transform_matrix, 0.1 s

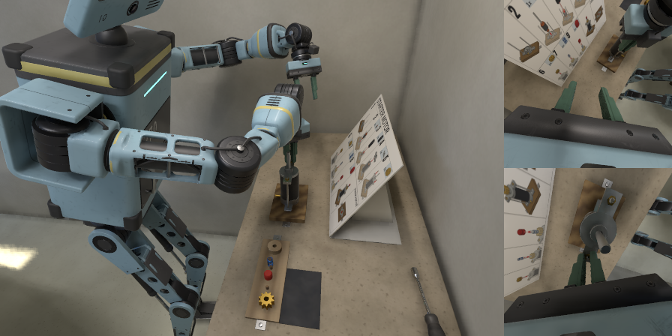R 464 80 148, 0 0 -100, -90 -43 0, 10. L 529 278 270, 12 -50 -86, -97 -22 0, 43. Base. Camera 455 -745 695, -11 81 -57, 99 8 -9
right matrix: 0.431 -0.903 0.001 0.464 -0.903 -0.431 0.004 0.080 -0.003 -0.003 -1.000 0.148; gripper: 0.010
left matrix: 0.192 -0.974 0.117 0.529 -0.839 -0.225 -0.496 0.278 0.510 -0.003 -0.860 0.270; gripper: 0.043
base: 0.000 0.000 0.000

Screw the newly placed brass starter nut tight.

right matrix: 0.423 -0.906 0.002 0.464 -0.906 -0.423 0.004 0.080 -0.003 -0.003 -1.000 0.150; gripper: 0.020
left matrix: 0.191 -0.974 0.118 0.528 -0.839 -0.225 -0.496 0.278 0.510 -0.004 -0.860 0.270
